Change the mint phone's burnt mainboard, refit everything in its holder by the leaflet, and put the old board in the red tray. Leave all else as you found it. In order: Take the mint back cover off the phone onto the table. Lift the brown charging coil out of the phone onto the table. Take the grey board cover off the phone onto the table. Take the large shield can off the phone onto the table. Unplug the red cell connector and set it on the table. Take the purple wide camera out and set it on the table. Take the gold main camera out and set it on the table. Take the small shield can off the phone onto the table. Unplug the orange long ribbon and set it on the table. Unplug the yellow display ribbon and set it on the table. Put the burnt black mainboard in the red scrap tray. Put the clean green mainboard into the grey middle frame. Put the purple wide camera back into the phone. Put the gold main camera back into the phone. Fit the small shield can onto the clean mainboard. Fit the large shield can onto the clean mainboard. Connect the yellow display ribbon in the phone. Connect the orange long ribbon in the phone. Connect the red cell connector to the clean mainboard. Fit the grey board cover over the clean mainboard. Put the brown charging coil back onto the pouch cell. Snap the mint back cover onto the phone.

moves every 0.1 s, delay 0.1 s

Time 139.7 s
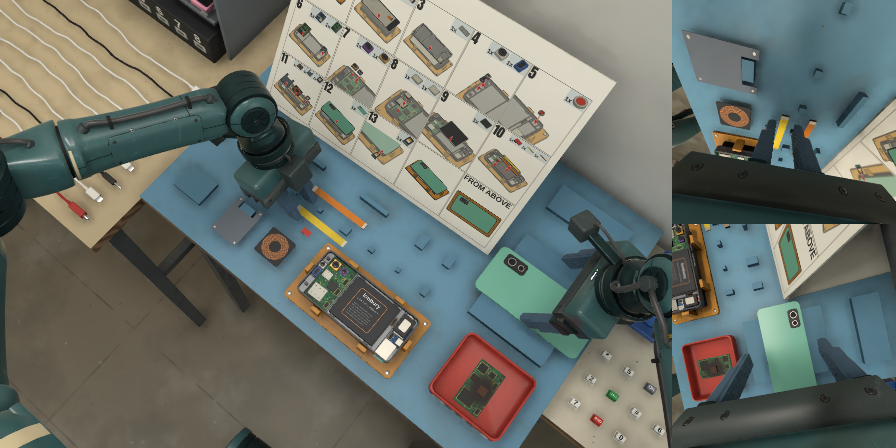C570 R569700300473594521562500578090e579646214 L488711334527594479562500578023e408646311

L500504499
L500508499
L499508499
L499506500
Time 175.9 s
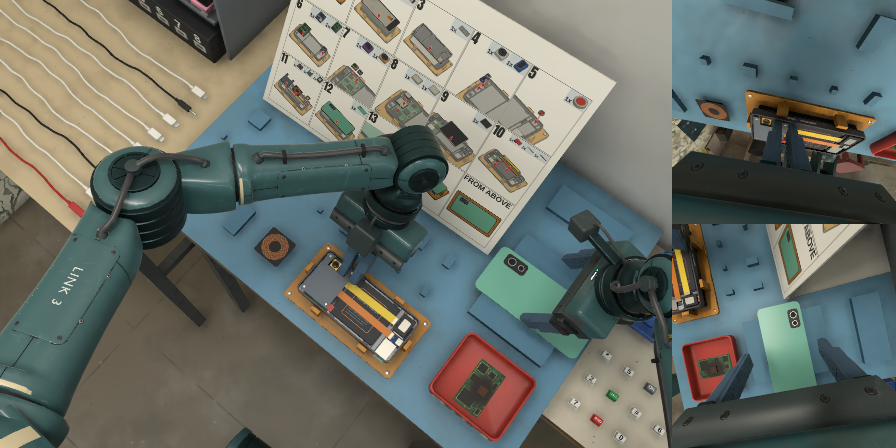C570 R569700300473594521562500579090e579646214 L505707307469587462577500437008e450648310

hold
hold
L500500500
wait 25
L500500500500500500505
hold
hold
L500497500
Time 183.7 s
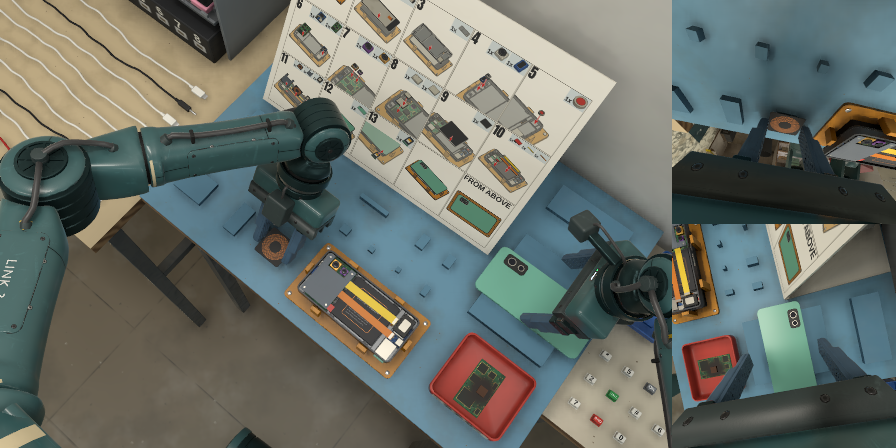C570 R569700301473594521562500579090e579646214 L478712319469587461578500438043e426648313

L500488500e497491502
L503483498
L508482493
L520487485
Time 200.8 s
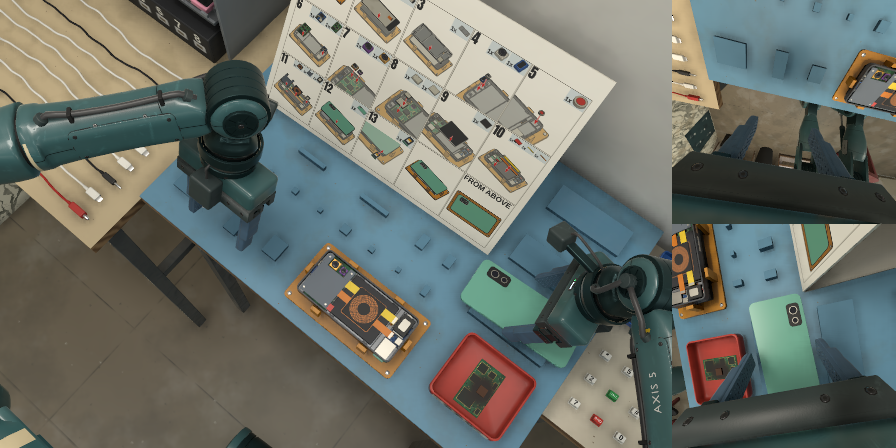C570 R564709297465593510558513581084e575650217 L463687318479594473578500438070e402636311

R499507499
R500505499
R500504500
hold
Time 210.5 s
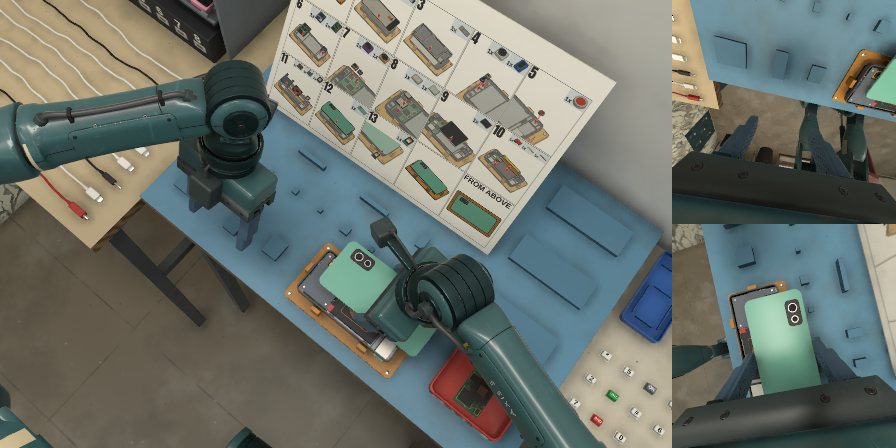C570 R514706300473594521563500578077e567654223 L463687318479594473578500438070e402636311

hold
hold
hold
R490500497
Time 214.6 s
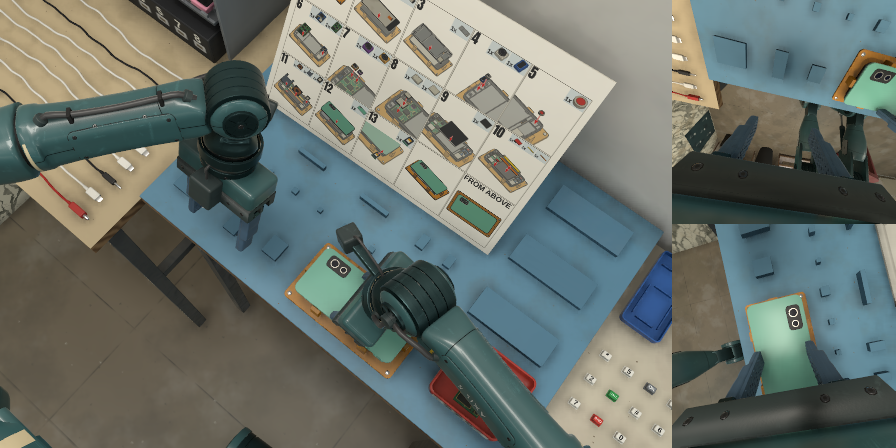C570 R506707299473594521562501578058e563655225 L463687318479594473578500438070e402636311

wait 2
R499499500
R500491500
R501482498500498500500
R504478493500496500540
R509478481500495500540e517495487 L500500500
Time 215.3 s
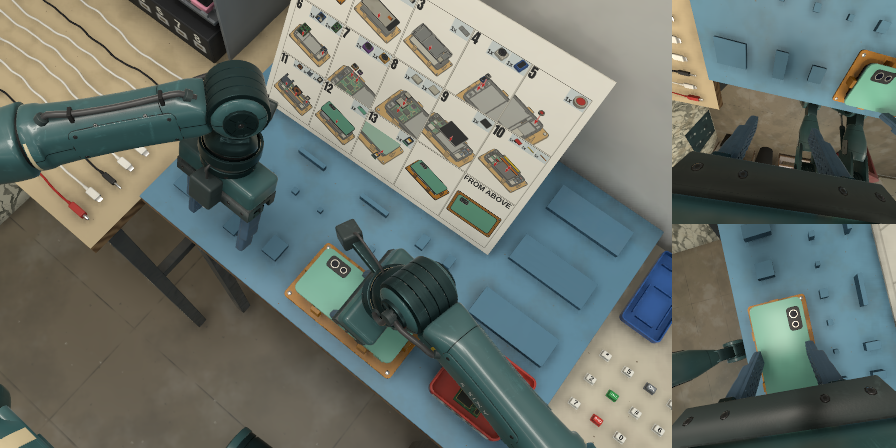C570 R506702298472594520561501579058e565652225 L463687318479594473578500438070e402636311

R516479469500495500540
R520481463500495500539
R522482461500494500500
R521483460500494500500
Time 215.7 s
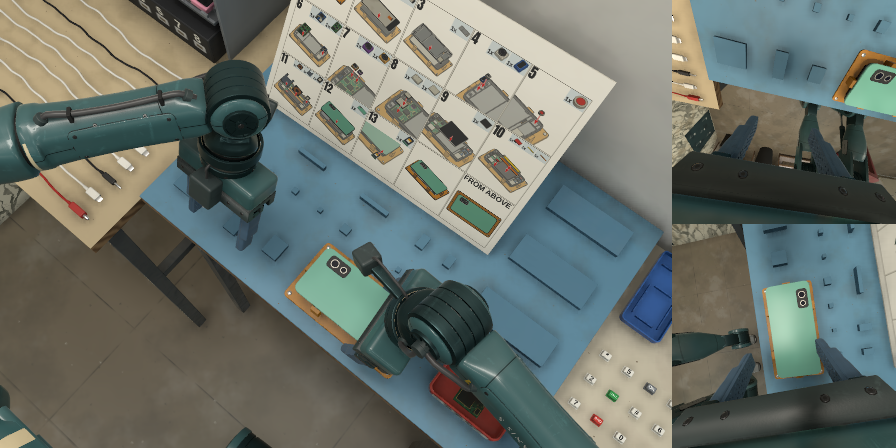C570 R513694285471594519555500584093e577650215 L463687318479594473578500438070e402636311

R521483460500495500500
R521484460499495500500
R520485462499495500500
R517487468499495500500
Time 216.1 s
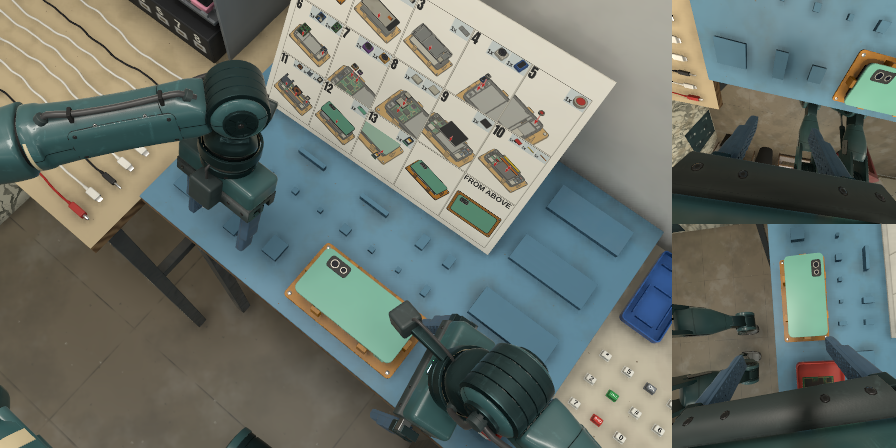C570 R522687269470594517548500588109e587647201 L463687318479594473578500438070e402636311

R513489475500494500500
R509493482500494500500
R506495488499495500500
R503498494
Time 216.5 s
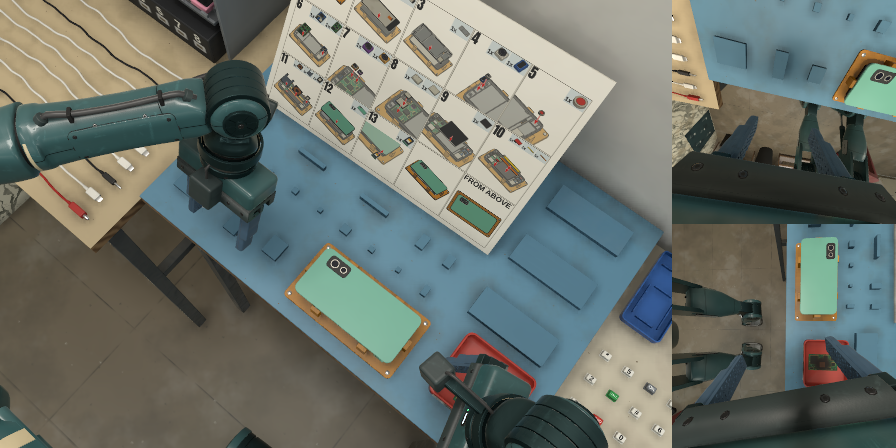C570 R527683259469594515542499591109e590645194 L463687318479594473578500438070e402636311

hold
hold
hold
hold
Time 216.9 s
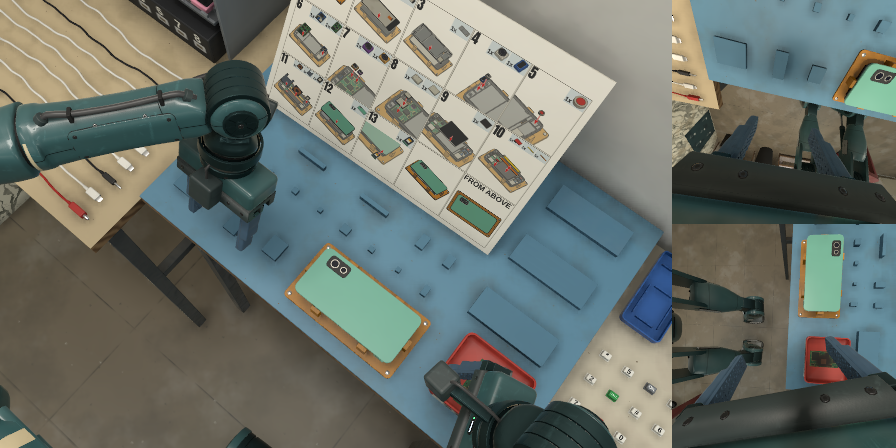C570 R528682258468594513540500592109e591645193 L463687318479594473578500438070e402636311

hold
hold
hold
hold
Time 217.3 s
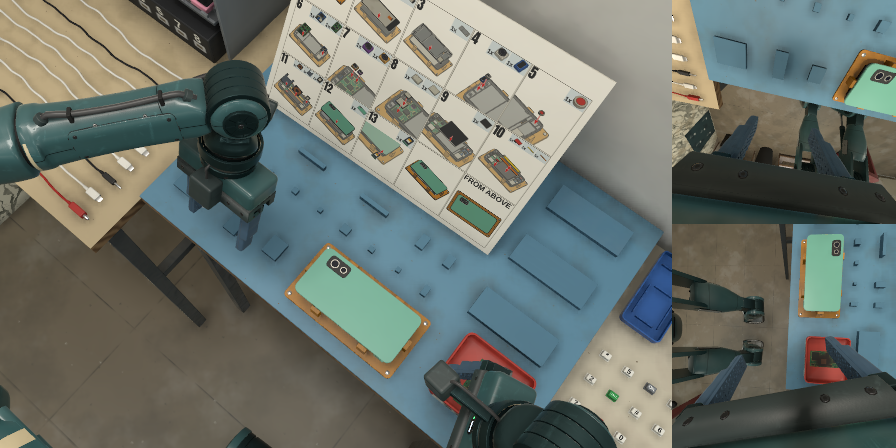C570 R528682258468594513540500592109e591645193 L463687318479594473578500438070e402636311

hold
hold
hold
hold
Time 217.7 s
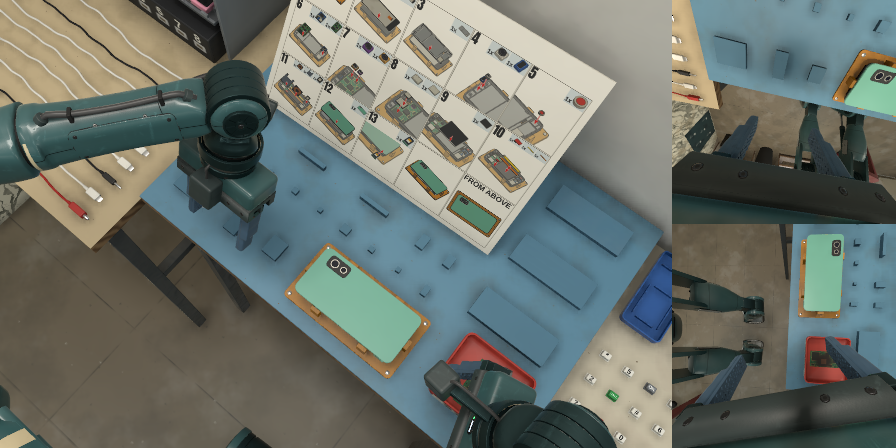C570 R528682258468594513540500592109e591645193 L463687318479594473578500438070e402636311

done
